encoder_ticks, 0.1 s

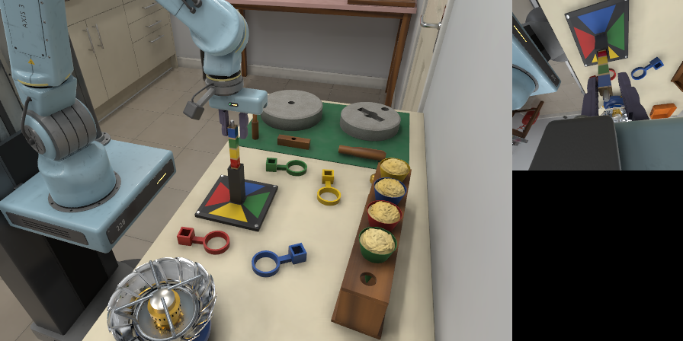R joints 15 10 29 123 -22 57 -86, 422 73 195, 0 0 -100, 100 -1 0, 27. Torso joints 468. Base. Camera 687 -497 568, -27 75 -61, 95 32 -3
2217,2165,2381,3443,1803,2694,1066,27,468,0,0,2048

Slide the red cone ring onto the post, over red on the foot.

2225,2129,2379,3403,1805,2778,1043,67,468,0,0,2048
